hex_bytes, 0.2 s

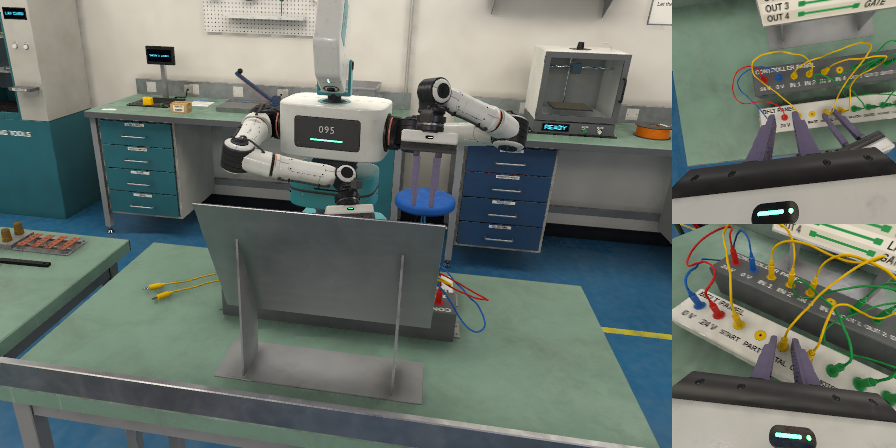R 70 653 1263, 13 68 -72, -98 0 -18, 27. L 219 455 1217, -6 96 -27, -99 -2 16, 30. Base. Camera 725, 1 39 92, 100 -3 0

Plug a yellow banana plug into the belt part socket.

7FC8077B180B78B80DCAE800800800800800800C39800800800
